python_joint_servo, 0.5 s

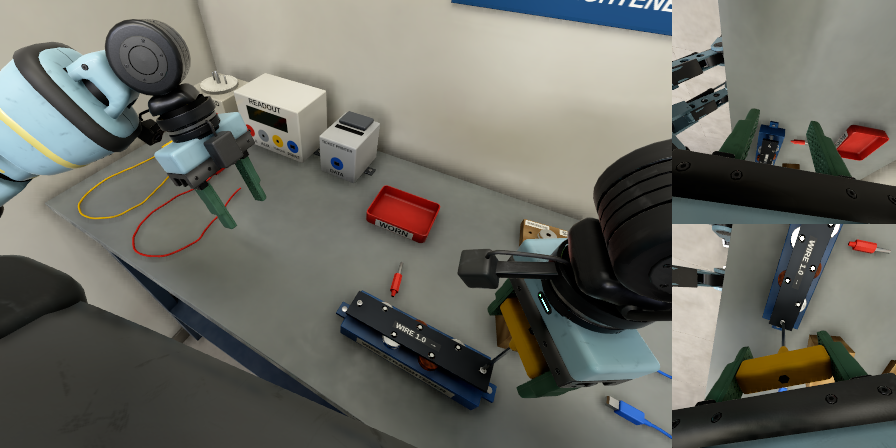R joints 138 34 -106 130 -77 76 -21, 349 -114 150, 1 0 -100, 92 39 1, 75. L joints 82 61 -44 117 100 -99 -48, 419 270 156, -7 -34 -94, 98 -18 -1, 56. Torso joints 429. Base. Camera 174 28 485, 61 23 -76, 36 -93 0
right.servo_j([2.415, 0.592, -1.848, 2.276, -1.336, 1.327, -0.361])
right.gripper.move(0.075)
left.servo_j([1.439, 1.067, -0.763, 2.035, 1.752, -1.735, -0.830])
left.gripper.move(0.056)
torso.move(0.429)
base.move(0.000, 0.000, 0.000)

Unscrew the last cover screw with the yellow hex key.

right.servo_j([2.518, 0.555, -1.952, 2.268, -1.276, 1.247, 0.810])
right.gripper.move(0.064)
left.servo_j([1.440, 1.068, -0.762, 2.035, 1.753, -1.735, -0.830])
